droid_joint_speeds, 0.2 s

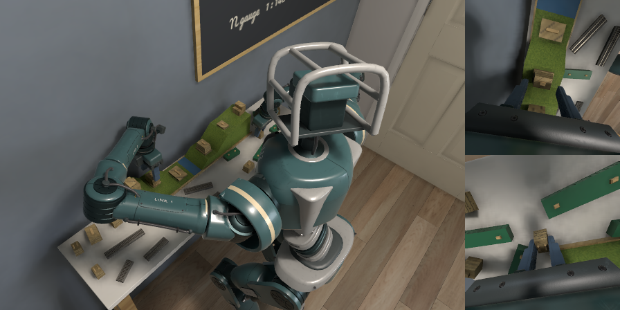R joints 90 73 -111 127 67 -67 57, 378 -292 23, 20 0 -98, -3 100 0, 23. L joints 111 44 -115 103 -78 77 -36, 462 203 128, 0 0 -100, -100 1 0, 56. Torso joints 329. Base. Camera -199 566 1034, 42 -51 -75, -74 -67 3

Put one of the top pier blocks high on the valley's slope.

[0.10, 0.02, 0.07, 0.06, 0.12, -0.13, -0.02, 1.00, 0.34, 0.28, 0.05, -0.05, 0.22, 0.35, -0.49, 0.24, -0.005, 0.000, 0.000, 0.00]
